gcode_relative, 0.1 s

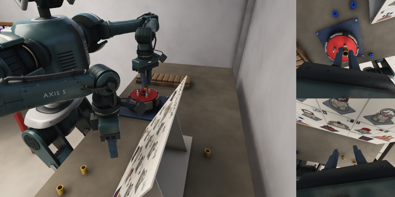R 386 -259 137, -1 -1 -100, 47 -88 0, 45. L 362 122 146, 0 0 -100, -50 -87 0, 18. Base. Camera 607 -600 531, -27 81 -52, 95 30 -3

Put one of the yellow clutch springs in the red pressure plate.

T2 G91 G1 X0.1 Y0.4 Z-2.1 A0.0 B0.0 C0.0 S0.2
